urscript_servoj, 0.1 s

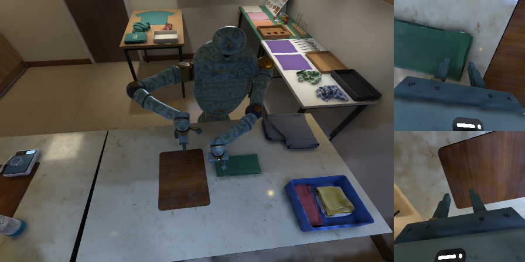R joints 115 58 -108 117 122 -97 -4, 460 -269 150, 0 -1 -100, 100 1 0, 44. L joints 83 -17 -82 41 100 -110 91, 551 -78 38, 1 11 -99, -5 -99 -11, 43. Torso joints 242. Base. Camera 1017 -241 981, -61 5 -79, 9 100 -1
servoj([2.0068, 1.0131, -1.8824, 2.0358, 2.1344, -1.6986, -0.0633]) # right
rq_move(152) # right
servoj([1.4539, -0.2914, -1.4231, 0.7185, 1.7367, -1.9264, 1.5812]) # left
rq_move(156) # left
set_torso([0.242])
set_base([0.000, 0.000, 0.0000])

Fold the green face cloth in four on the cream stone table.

servoj([2.0065, 1.0124, -1.8824, 2.0349, 2.1348, -1.6984, -0.0633]) # right
servoj([1.4478, -0.2945, -1.4244, 0.7075, 1.7265, -1.9138, 1.5676]) # left
